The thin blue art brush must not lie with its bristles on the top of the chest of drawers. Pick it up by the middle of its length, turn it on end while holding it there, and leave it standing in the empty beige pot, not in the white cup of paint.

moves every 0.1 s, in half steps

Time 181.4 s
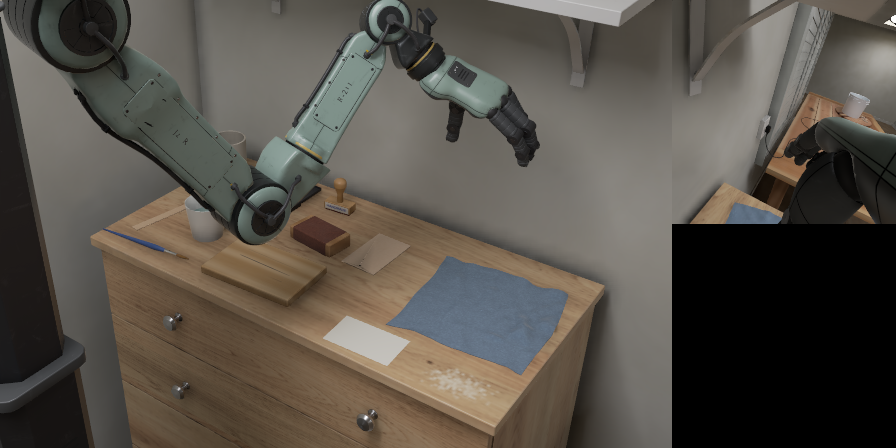C532 R566657568529594520582487444115t519487648i527625649m505626650r484626645e471667532

hold
Rm500498500
Ri497500500m500477498r500488501
Ri495500500m501448482r500451492
Ri493500499m502437455r502431465
Rm502456451r503443438
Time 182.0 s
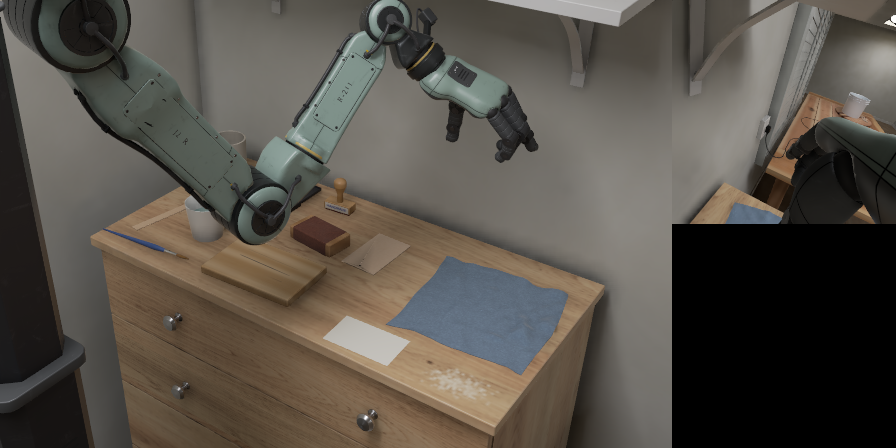C532 R566657568529594520582487444091t519487648i522623649m506570628r483573634e471667532

Rm502482467r504475447
Rm501496487
Rm500499493r500500492
Ri500501500m500500494
R487502502502500497500t500503501i500497500
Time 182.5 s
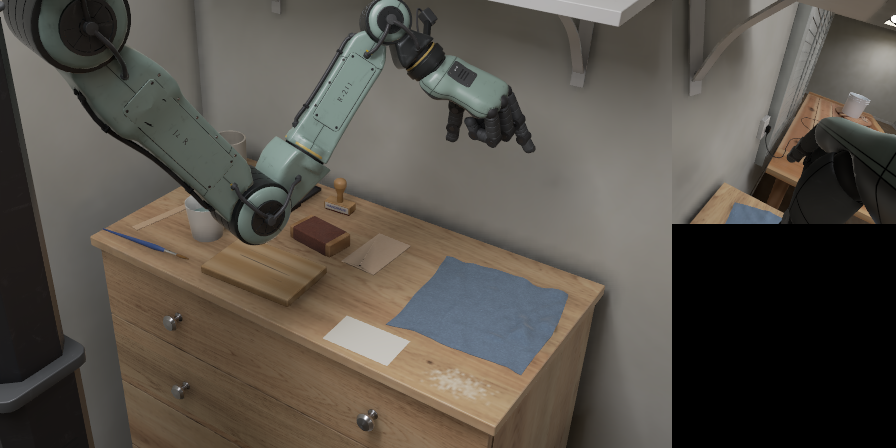C532 R566657568529594520582487444081t520487647i520621650m508552591r487548580e471667532

R469504506505500491500t500507501i500493500
R447506512509500484500t500510501i500491500
R426508518512498479500t500510500i500491500
R406514520514496476500t500510500i500491500
R396518521517496475500t500510500i500490498
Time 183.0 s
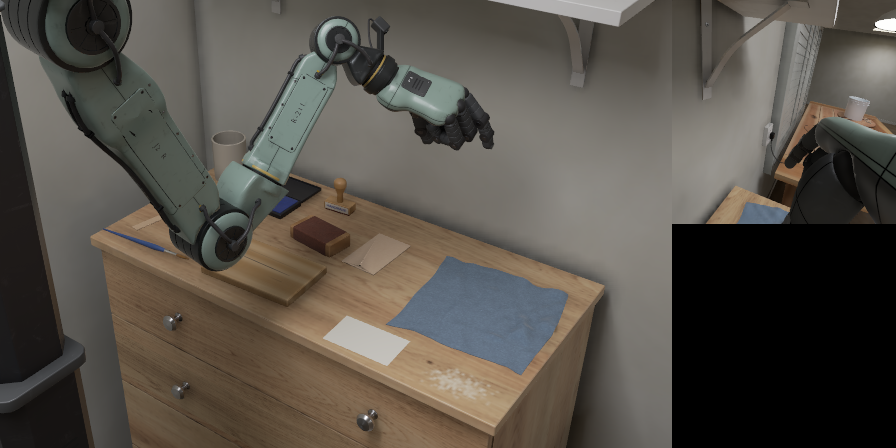C532 R550659572543585529580479444060t520501649i520607650m508553590r487548580e454677525

R390520523518494476500t500510500i500489492
R387520525520492477500t500510495i501490487
R384522526518488480500t500511488i502491484
R384524526516486484500t501509484i502492489
R386524527516484488500t502507486i502491495
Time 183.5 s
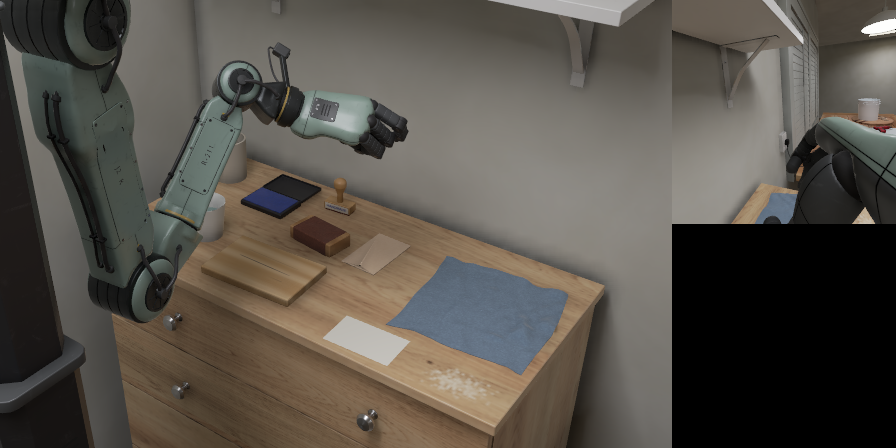C532 R519664580556569546579471446033t521519637i522589632m508553590r487548580e429685504

R386526527514482492500t501507492i501491499
R388528526509478496500t501509496i501494499
R390528527505476499500t500510499i500497500
R389528529502474501500t500502501i500498499
R389530529496472502500t500504498i501491497m500500498r500500498
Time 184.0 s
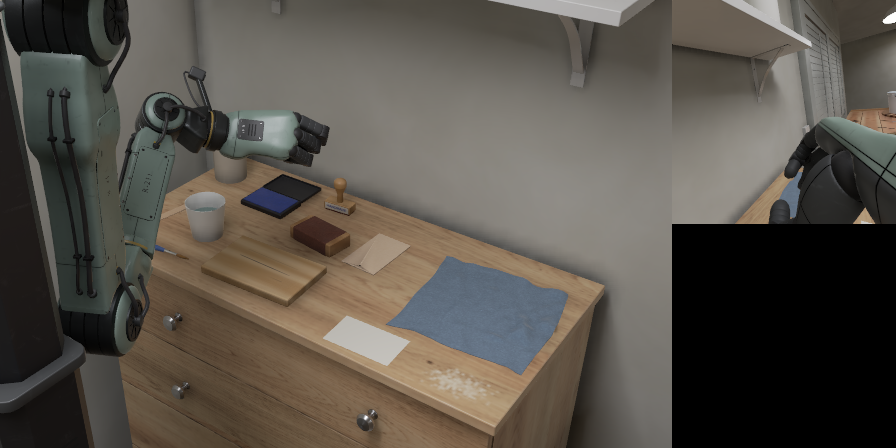C532 R488670588549562561587471460017t522530630i523580630m508552589r487548580e424684485

R392534528494470503500t500499499i500499500m500500501r499500500
R394536529493468505500t500503499m500500501r500500501
R397538527490466506500i499504502r500500501
R397540527485464505500
R399542528481462505500i500501500
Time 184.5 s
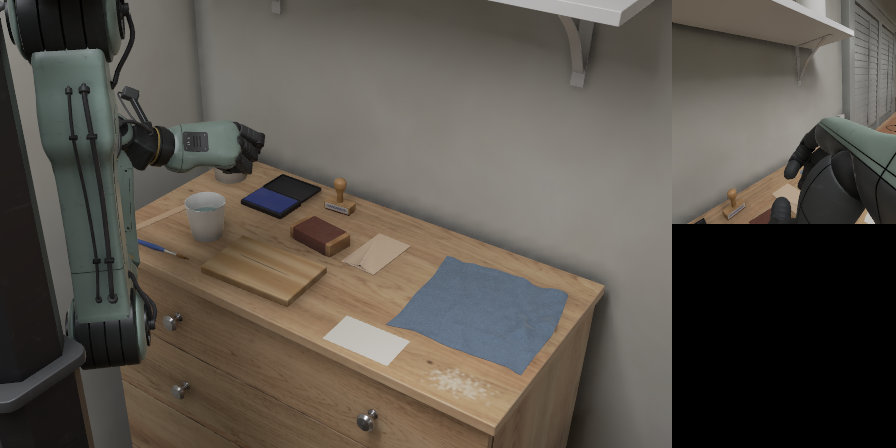C532 R458680595529569567595471489014t522533628i523579631m508552590r487548580e429683478

R406542527477462503500
R411544527471462502500
R416546526467460502500
R422548527466462504500
R428550526464464503500
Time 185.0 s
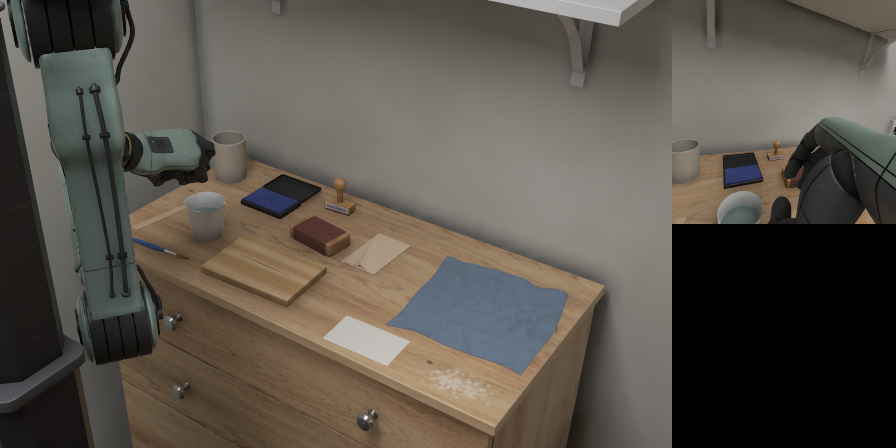C532 R433693602506585552592475530014t522533628i523580630m508552590r487548580e430684483

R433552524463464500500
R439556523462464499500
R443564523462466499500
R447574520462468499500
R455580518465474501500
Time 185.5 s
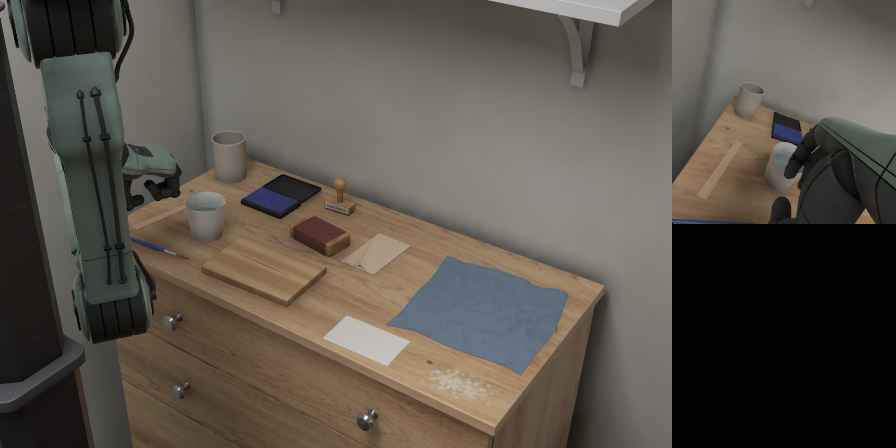C532 R416711606497598519577490564014t522533628i523580630m508552590r487548580e425685496

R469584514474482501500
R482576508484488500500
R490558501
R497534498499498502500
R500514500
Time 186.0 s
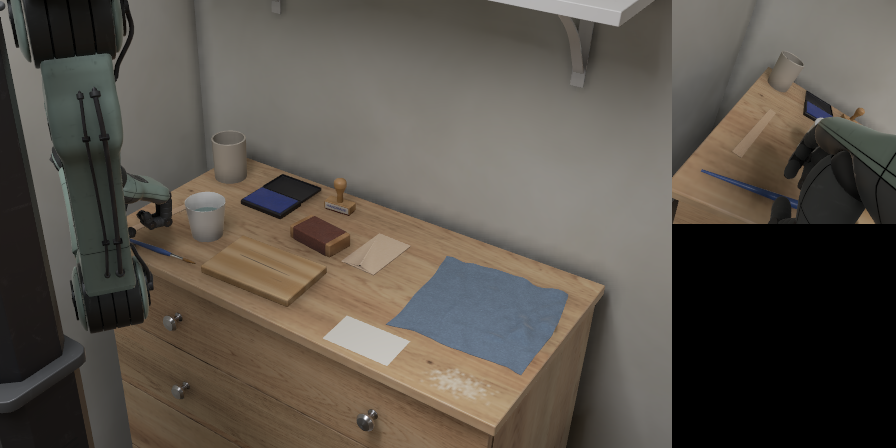C532 R411728608495600505570500571014t522533628i523580630m508552590r487548580e424685500

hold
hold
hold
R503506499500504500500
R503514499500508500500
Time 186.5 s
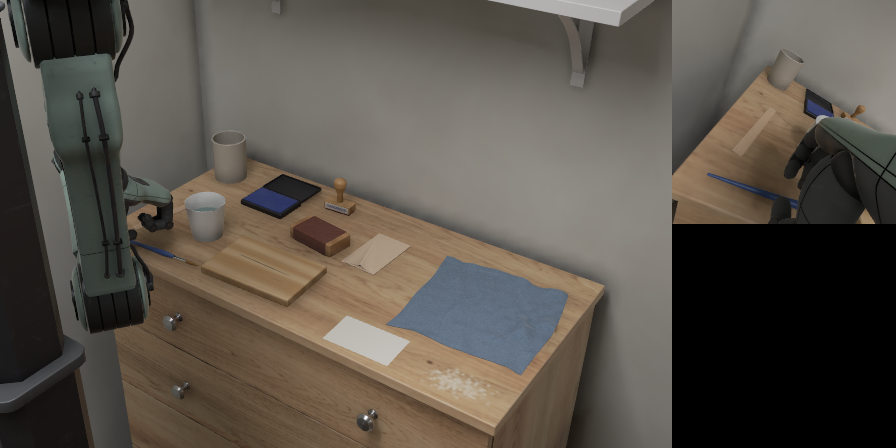C532 R411730608495600505571500570014t522533628i523580630m508552590r487548580e424685500

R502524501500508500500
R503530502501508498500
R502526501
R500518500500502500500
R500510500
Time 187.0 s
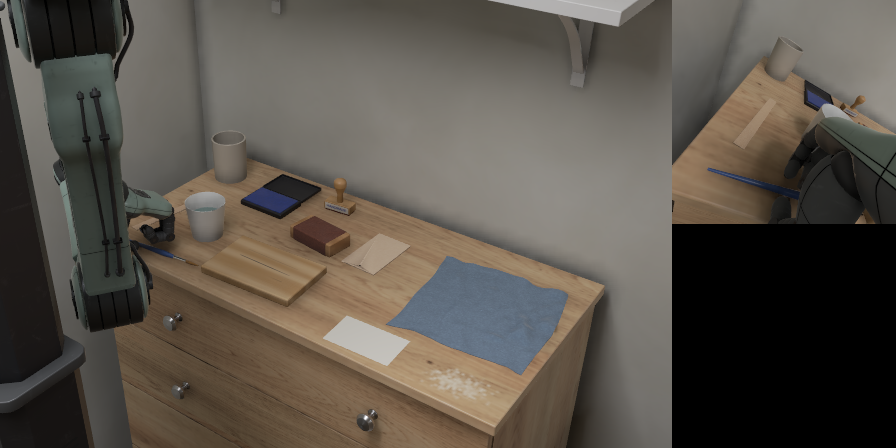C532 R412736608496600505575500566014t522533628i523580630m508552590r487548580e424685501

hold
hold
hold
R507496495500496500500
R515494490500490500500
R520496486500480500500
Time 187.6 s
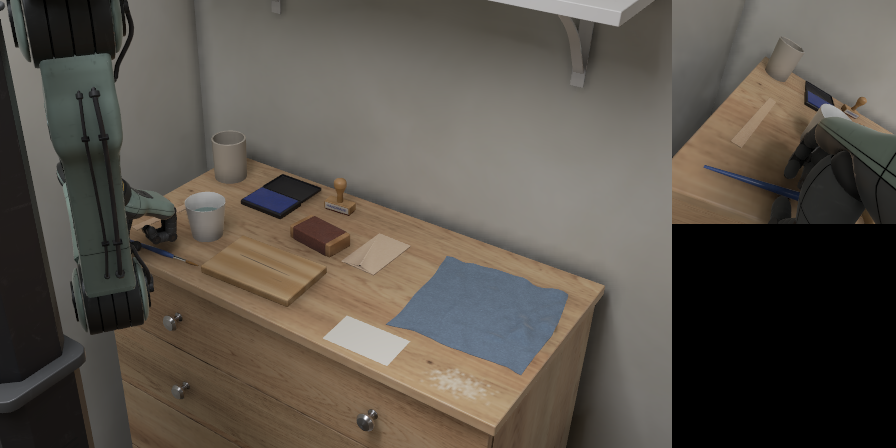C532 R413736607496600505572500569014t522533628i523580630m508552590r487548580e425685499

R521498487502474501500
R520502486502480501500
R516504488500490500500
R510504494500496500500
hold
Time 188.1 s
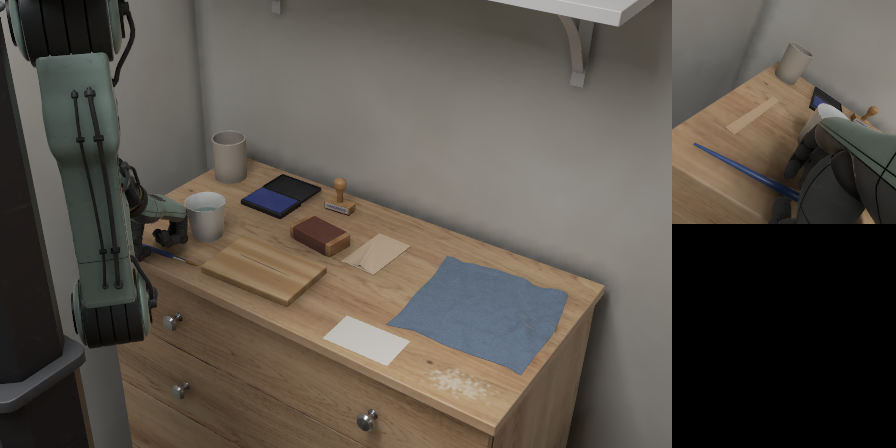C532 R418736604494600504561500579014t522533628i523580630m508552590r487548580e427685491

hold
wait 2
R500502500
hold
R500502500
hold
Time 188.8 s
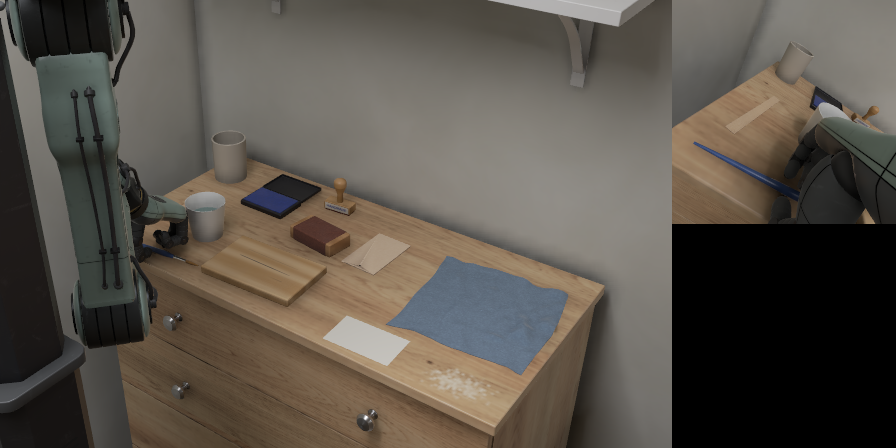C532 R418737604494600505561500579014t522533628i523580630m508552590r487548580e427685491

hold
R500502500t500501500i500498500
Rt500505500i500495500
hold
Ri500495500
Ri500495500
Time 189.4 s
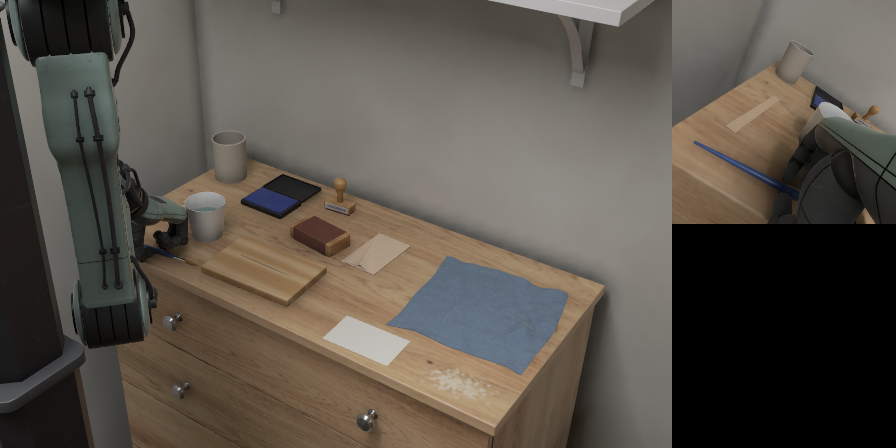C532 R418737604494600505561500579007t522538628i524575631m508552590r487548580e427685491

Rt500501500i500495500
Rt500502500i500495500
Rt500502500i500495500
Rt500503500i501495500
Rt500504500i501495500
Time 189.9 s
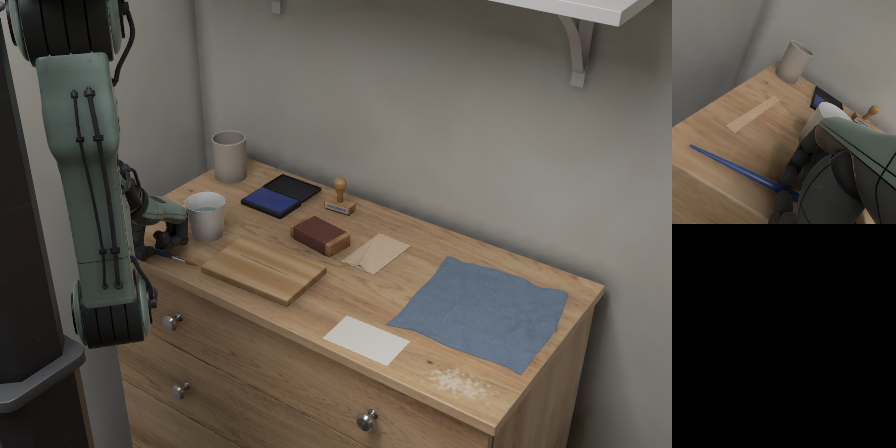C532 R418737604494600505561500579000t522541629i525567631m508552590r487548580e427685491

Rt500504500i500495500
Rt500500499i500499499
Rt501502498i501497497m500500498r500500499
R500502500t501504498i501495496m500499496r500500496
R500502500t501506498i501494497
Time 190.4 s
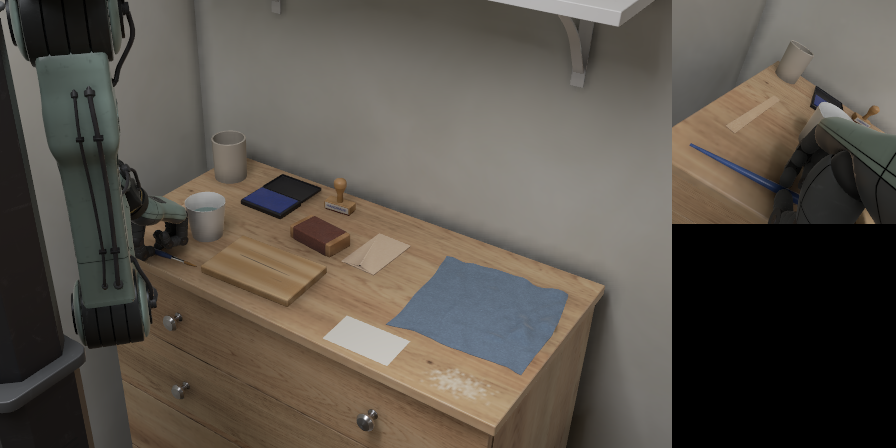C532 R418737604494600505561500579000t522542628i525566631m508552588r487548578e427685491

R500502500m500500496r500500496
Rm500500496r500500497
Rm500500496r500500497
Ri501493496m500500496r500501497
hold
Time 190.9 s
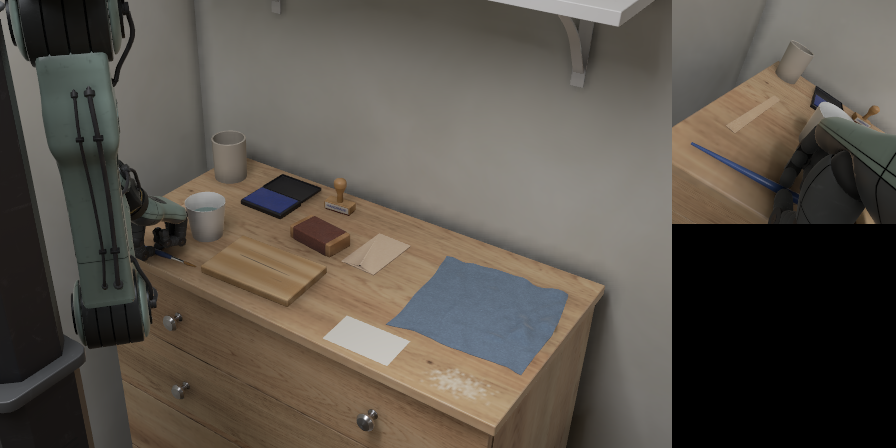C532 R418737604494600505561500579000t522542628i525565631m508552581r487549573e427685491

Rm500500496r500501497
hold
Rm500501497r500501497
R500498500
R500486500
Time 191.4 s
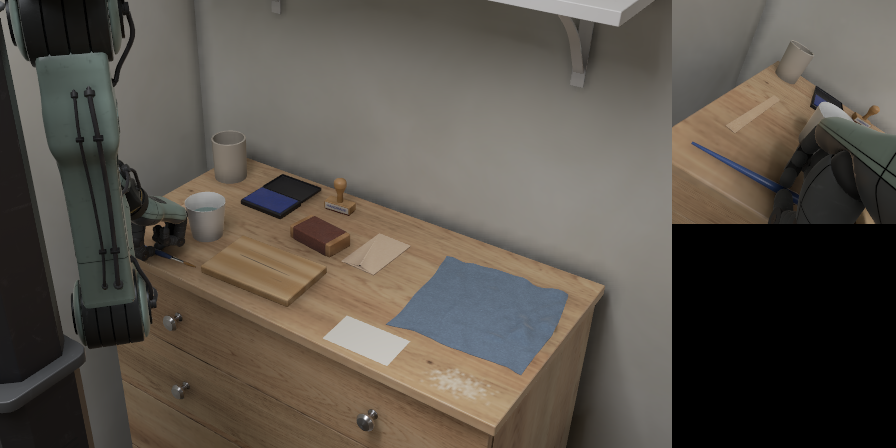C532 R418737604494600505561500579000t522542628i525565631m508553577r487550568e427685491

R500472500m500501499r500502499
R501450503
R502428508499498497500
R507410516499496495500
R509398524497496489500
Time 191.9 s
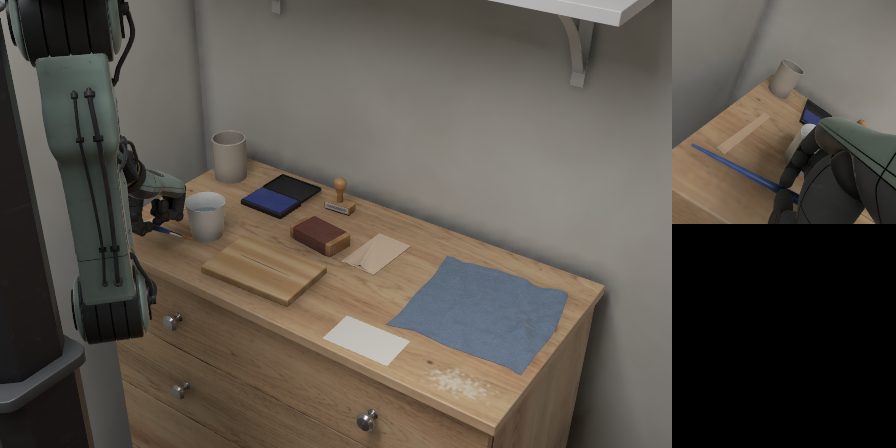C532 R419721606496600505560499580000t522542629i525565631m508554576r486552567e426685495

R513396533497494485500
R517400539496490482500
R520406546495488476500
R522412554495488472500
R524422559494486469500
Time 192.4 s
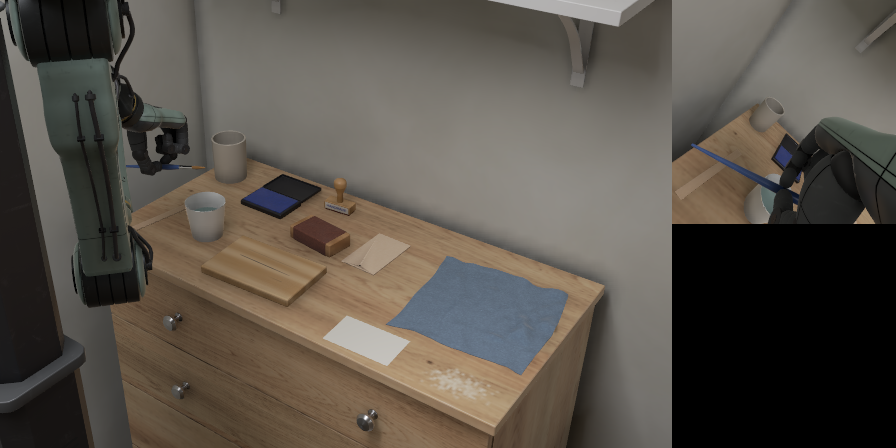C532 R424694617515599502551490585000t522542629i525565631m508554576r486552567e421683515

R526434563494486469500
R530444565495484468500
R530452568495484468500
R530462568497484469500
R531470571498484467500
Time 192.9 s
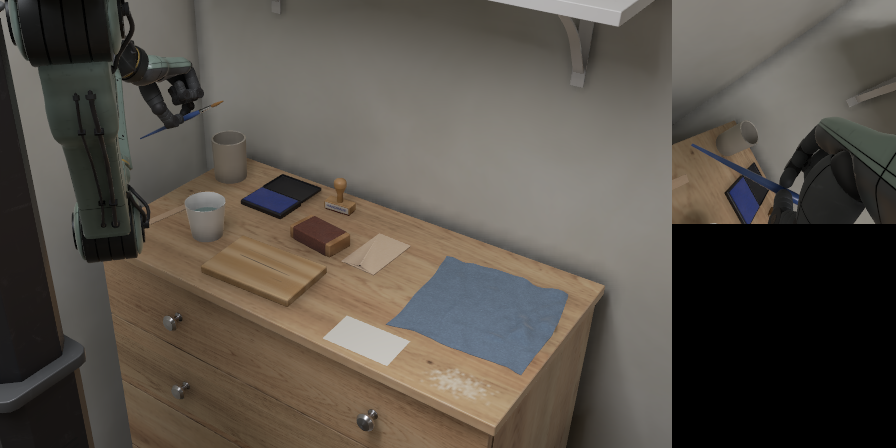C532 R434679635544590501534482593000t522542629i525565631m508554576r486552567e417678535

R533478572496484466500
R533486572495482468500
R534494574498482467500
R534500574498482467500
R535504573498482467500
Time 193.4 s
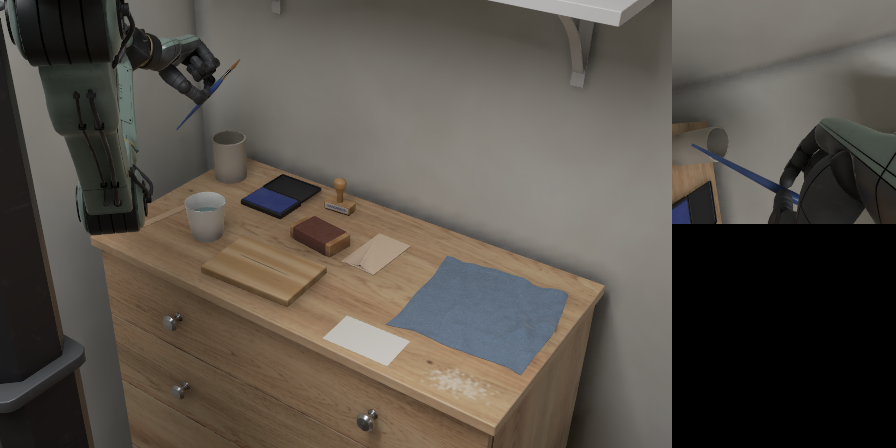C532 R444674656569572506513480597000t522542629i525565631m508554576r486552567e417673545

R536510574498482467500
R535518573497482469500
R534522570497482469500
R532524562498482471500
R526524552498484476500
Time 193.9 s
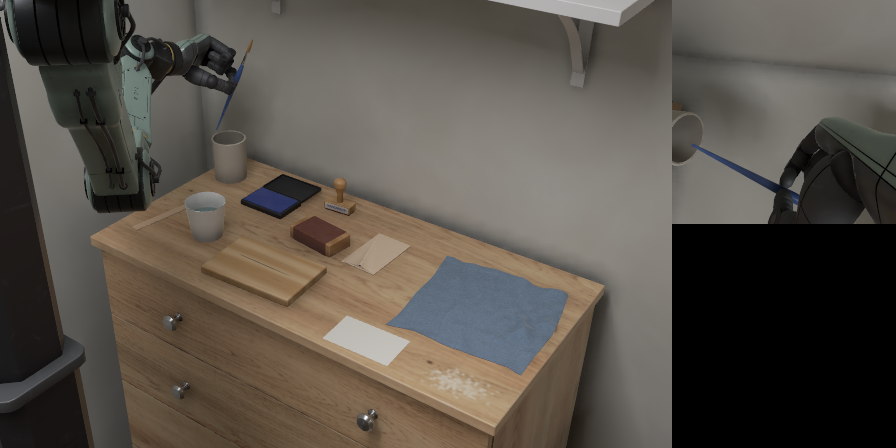C532 R455677676586548515492484598000t522542629i525565631m508554576r486552567e419668553

R518520538499488481500
R510516522501490487500
R503510511
R501504503
hold
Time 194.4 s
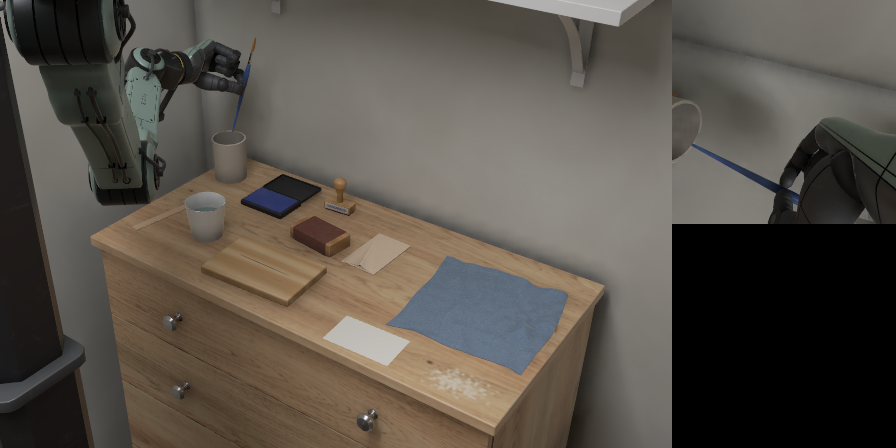C532 R458680682590539520484486598000t522542629i525565631m508554576r486552567e420667555

hold
R497512501502500504500
R495524501503500506500
R492540502504500509500
R489552503506502510500
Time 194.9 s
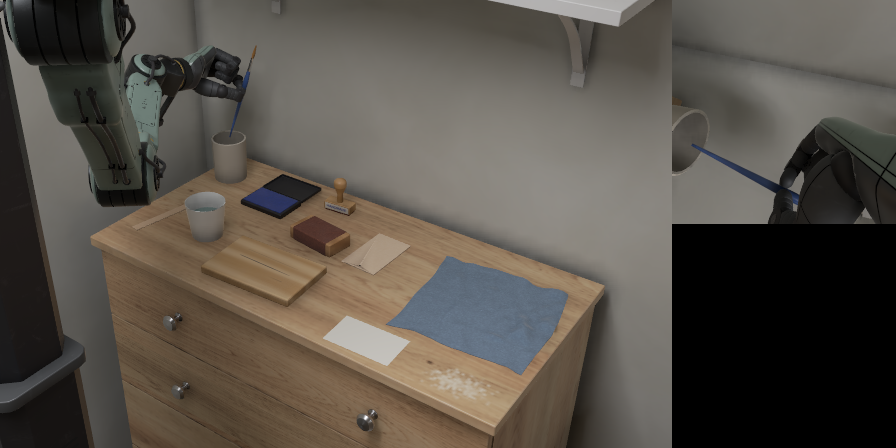C532 R457685682588542521485483597000t522542629i525565631m508554576r486552567e420667555

R485568503
R482576504
R483570502
R486558501499498502500
R490542501
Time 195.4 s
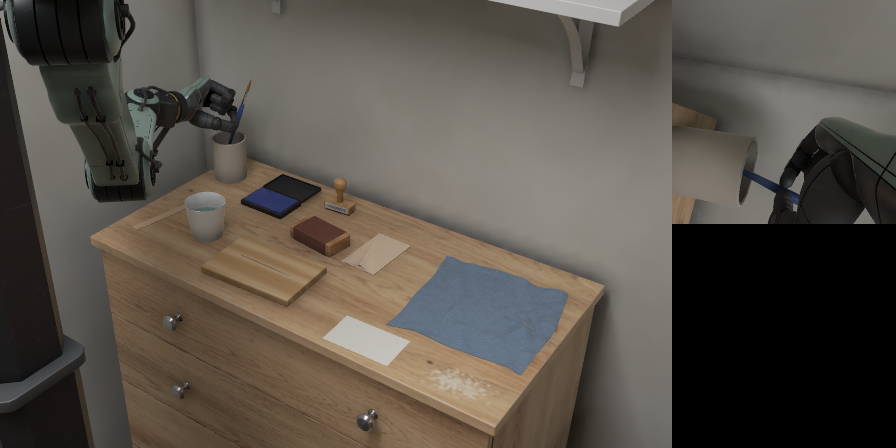C532 R452704683587544521486481597000t522542629i525565631m508554576r486552567e418665557

R496528500
R497514501
hold
hold
hold
Rt500504498i501495497
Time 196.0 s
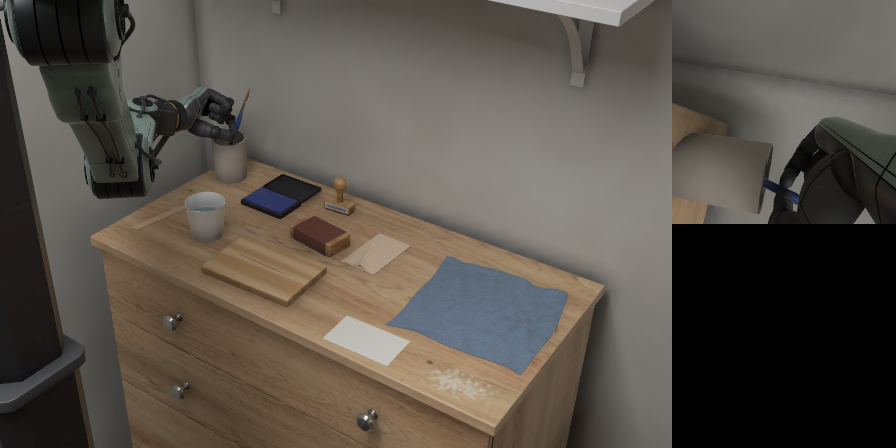C532 R452707683587545521486481597000t522542629i525565631m508554576r486552567e418665558

Rt500501499i500498499
Rt500499500i500501500
hold
Rt500499500i500501500
Rt500498500i499504500m500499503r500499502
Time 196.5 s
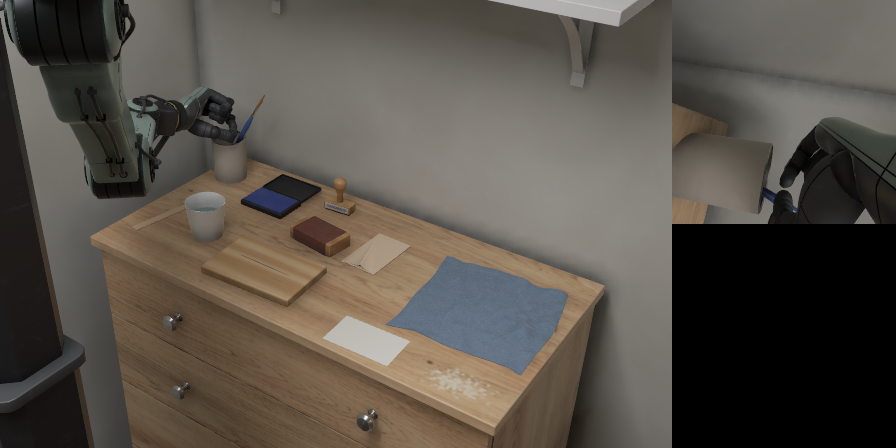C532 R452707683587545521486481597001t522541628i525567631m508554576r486552567e418665558

Rt500495500i499508499m500499507r500497507
Rt500492501i499510499m500500507r500497508
Rt500495500m500500507r500498508
Rt500499500m500500507r500499505
R498500499t500502500r500500503
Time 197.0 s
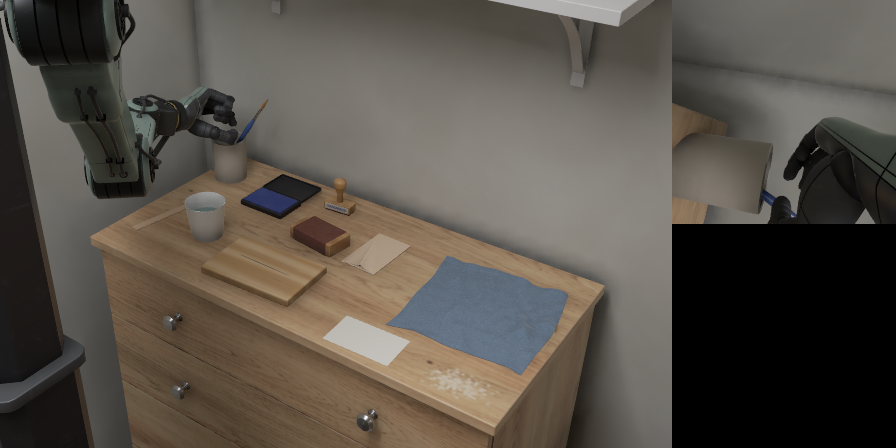C532 R452707683587545521486481597012t522534629i523577630m508553586r487548578e418665558

R489496496m500500503r500500502
R475492491
R463484481
R453474469
R451464453
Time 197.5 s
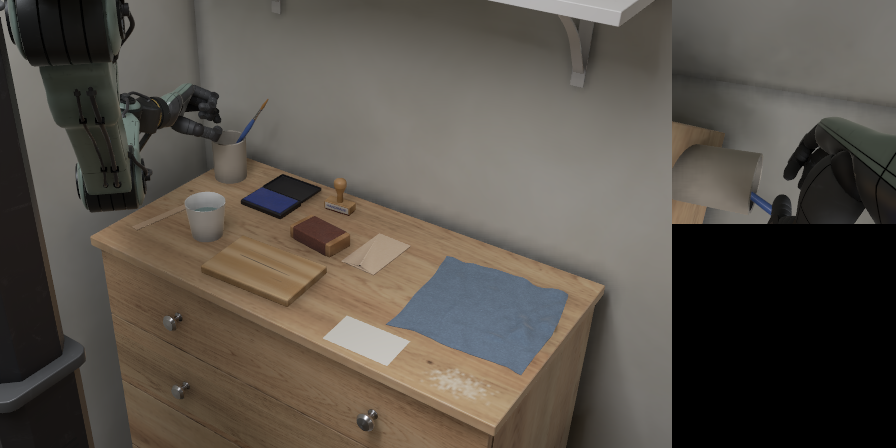C532 R442703678587545522486481597010t522536629i523577630m508553589r487548580e415668553

R457458441
R467458440
R478464446
R489474459
R495482472
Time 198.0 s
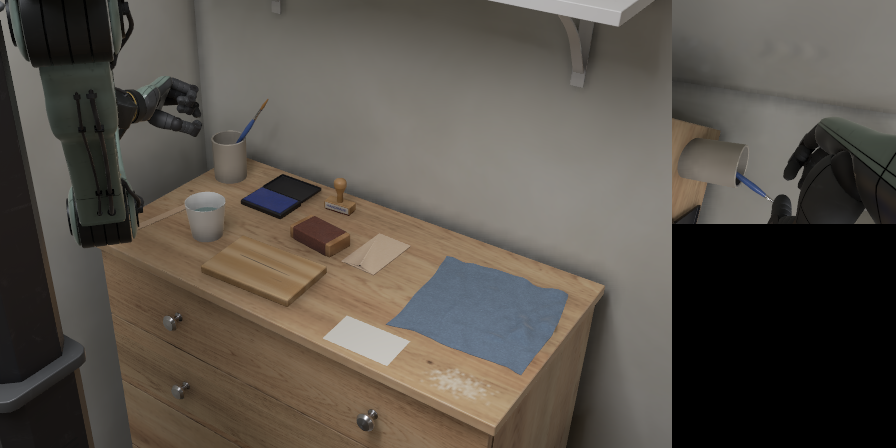C532 R435693664586545522485481597010t522536629i523577630m508553589r487548580e414675539

R499490486
R500498496
hold
hold
hold
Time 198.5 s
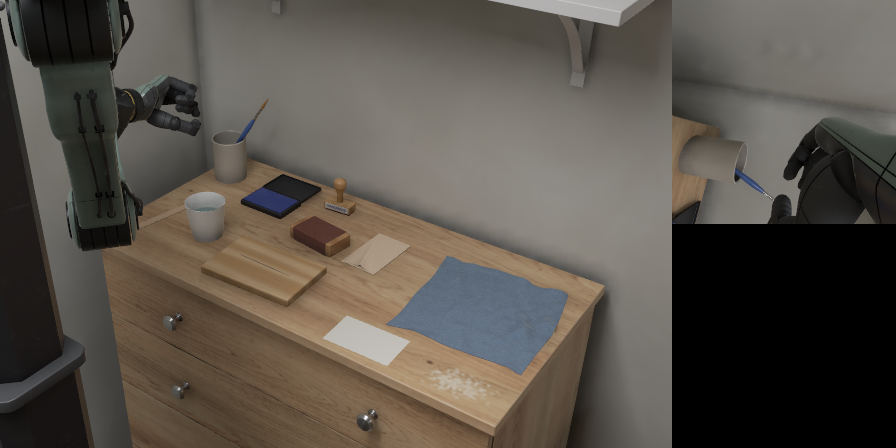C532 R435693663587545521486481597010t522536629i523577630m508553589r487548580e414676538

hold
hold
hold
hold
hold
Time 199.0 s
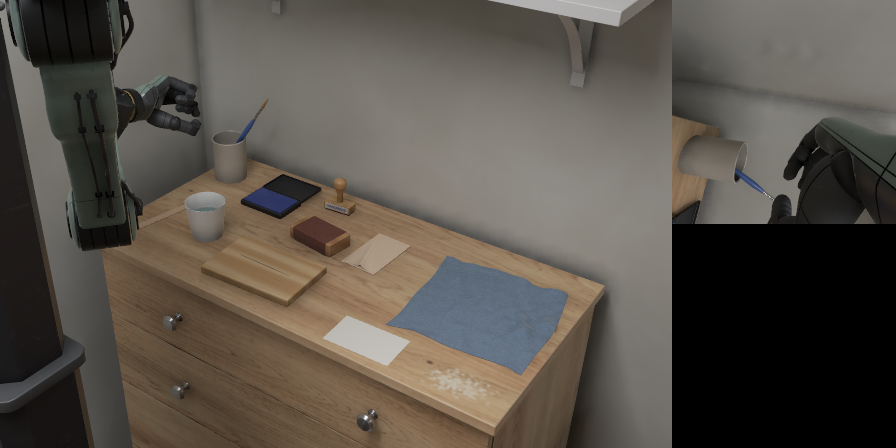C532 R435693663587545521486481597010t522536629i523577630m508553589r487548580e414676538

done
